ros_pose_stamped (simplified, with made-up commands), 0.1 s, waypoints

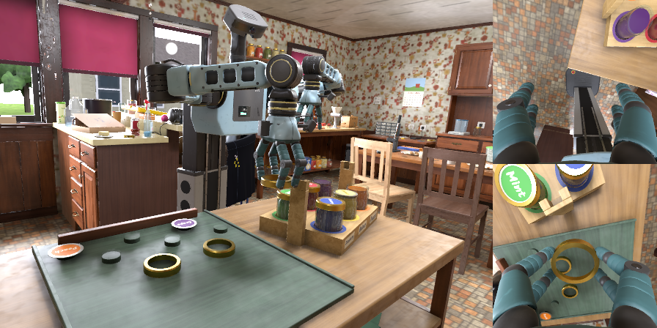R 499 -428 181, 0 0 -100, 91 -43 0, 54, tips 19 -35 131, 19 36 131, -19 36 131, -19 -36 131. L 319 101 259, 0 0 -100, 0 -100 0, 112, tips 19 66 131, 19 -66 131, -19 -66 131, -19 66 131. Base. Camera 835 -1031 340, -56 81 -19, 81 58 5
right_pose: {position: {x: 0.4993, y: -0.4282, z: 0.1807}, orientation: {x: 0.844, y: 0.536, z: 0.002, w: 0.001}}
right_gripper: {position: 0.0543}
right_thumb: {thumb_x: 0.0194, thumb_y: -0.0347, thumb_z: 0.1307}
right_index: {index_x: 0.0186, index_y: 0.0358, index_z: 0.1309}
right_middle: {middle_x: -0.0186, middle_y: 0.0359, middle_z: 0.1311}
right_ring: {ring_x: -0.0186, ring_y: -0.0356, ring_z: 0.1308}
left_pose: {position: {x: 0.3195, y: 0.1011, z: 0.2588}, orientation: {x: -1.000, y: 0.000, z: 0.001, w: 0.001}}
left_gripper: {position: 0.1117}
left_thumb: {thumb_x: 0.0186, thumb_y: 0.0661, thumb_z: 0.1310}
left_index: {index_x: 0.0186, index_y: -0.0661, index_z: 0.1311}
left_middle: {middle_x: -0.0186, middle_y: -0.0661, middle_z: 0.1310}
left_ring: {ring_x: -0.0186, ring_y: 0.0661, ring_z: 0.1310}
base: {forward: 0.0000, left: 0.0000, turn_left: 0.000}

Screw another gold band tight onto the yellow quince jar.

right_pose: {position: {x: 0.5098, y: -0.3879, z: 0.1895}, orientation: {x: 0.811, y: 0.585, z: -0.002, w: 0.000}}
right_gripper: {position: 0.0399}
right_thumb: {thumb_x: 0.0189, thumb_y: -0.0185, thumb_z: 0.1282}
right_index: {index_x: 0.0186, index_y: 0.0111, index_z: 0.1254}
right_middle: {middle_x: -0.0186, middle_y: 0.0111, middle_z: 0.1255}
right_ring: {ring_x: -0.0186, ring_y: -0.0113, ring_z: 0.1256}
left_pose: {position: {x: 0.3197, y: 0.1018, z: 0.2586}, orientation: {x: -1.000, y: 0.000, z: 0.000, w: 0.000}}
base: {forward: -0.0001, left: -0.0003, turn_left: 0.000}
